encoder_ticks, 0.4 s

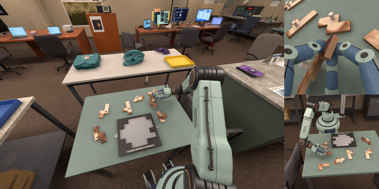R joints 35 49 88 76 78 0, 543 -125 73, 46 80 -39, 35 -56 -75, 4, tips 0 -16 146, 5 4 146, -5 4 146. Torso joints 253. Base. Camera 49 180 663, 65 -26 -71, -37 -93 0
2445,2608,3052,2911,2938,2044,4,0,-16,146,5,4,146,-5,4,146,253,0,0,2048

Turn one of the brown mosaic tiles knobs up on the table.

2444,2621,3046,2911,2937,2043,5,0,0,138,-13,-8,132,13,-7,133,253,0,0,2048
